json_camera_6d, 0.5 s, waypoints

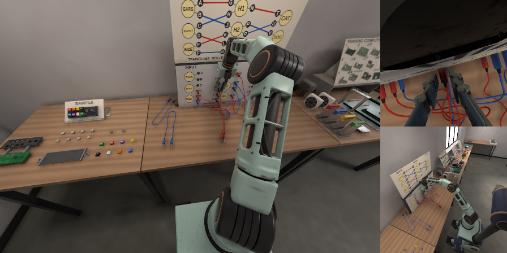R 192 -247 833, -5 44 90, 99 -9 9, 26. Base. Head -7 47. Camera 592, 0 -68 -73
{"arm": {"position": [0.192, -0.247, 0.833], "rotation": [-0.121, -0.893, 0.432, 0.992, -0.089, 0.094], "gripper": 0.026}, "base": [0.000, 0.000, 0.000], "head": [-0.127, 0.825]}

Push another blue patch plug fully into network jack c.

{"arm": {"position": [0.194, -0.213, 0.768], "rotation": [-0.276, -0.873, 0.402, 0.957, -0.208, 0.204], "gripper": 0.026}, "base": [0.000, 0.000, 0.000], "head": [-0.127, 0.824]}
